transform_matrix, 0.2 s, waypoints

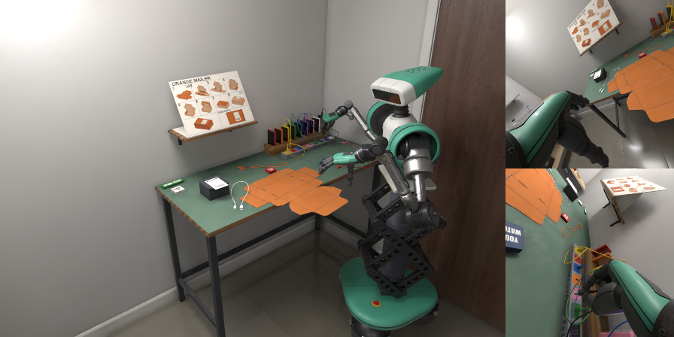R 300 -597 994, 28 -24 -93, 93 32 20, 0, tips 15 39 123, 20 57 125, 7 45 63, -10 43 56, -22 42 51. L 370 341 1129, 24 -13 -96, -84 46 -27, 96, tips 15 12 123, 21 -106 124, 4 -106 125, -13 -107 122, -28 -104 102. Base. Camera 599 1631 1763, 7 -91 -42, -100 -6 -4
right matrix: -0.252 0.926 0.281 0.300 0.915 0.323 -0.244 -0.597 -0.317 0.196 -0.928 0.994; gripper: 0.000; thumb: 0.015 0.039 0.123; index: 0.020 0.057 0.125; middle: 0.007 0.045 0.063; ring: -0.010 0.043 0.056; little: -0.022 0.042 0.051
left matrix: -0.480 -0.845 0.236 0.370 -0.877 0.462 -0.133 0.341 0.003 -0.271 -0.963 1.129; gripper: 0.096; thumb: 0.015 0.012 0.123; index: 0.021 -0.106 0.124; middle: 0.004 -0.106 0.125; ring: -0.013 -0.107 0.122; little: -0.028 -0.104 0.102
base: 0.000 0.000 0.000

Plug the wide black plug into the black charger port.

right matrix: -0.303 0.896 0.325 0.295 0.842 0.412 -0.348 -0.615 -0.446 0.168 -0.879 0.996; thumb: 0.022 0.058 0.115; index: 0.020 0.038 0.116; ring: -0.010 0.044 0.056; little: -0.021 0.041 0.052
left matrix: -0.480 -0.845 0.237 0.370 -0.877 0.462 -0.133 0.341 0.003 -0.271 -0.963 1.129
